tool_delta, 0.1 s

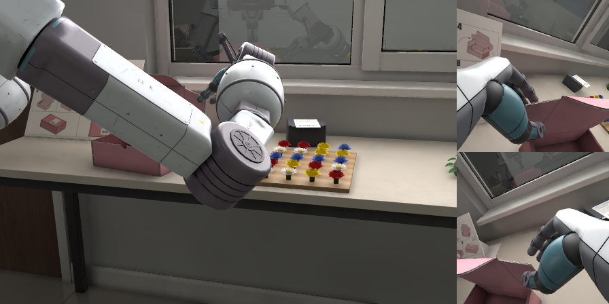R -60 247 1435, -73 57 39, 47 1 88, 31, tips 22 32 153, 30 84 154, 6 82 155. L -361 267 1590, 74 57 -36, -47 5 -88, 38, tips 22 -27 153, 30 -84 155, 5 -87 154. Base. Camera 1199, 0 28 96, 100 2 0

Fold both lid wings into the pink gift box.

R500498525499499497493t500504500i500496500m500495500 L500500502500500500491t500495500i500506500m500505500 B500500500
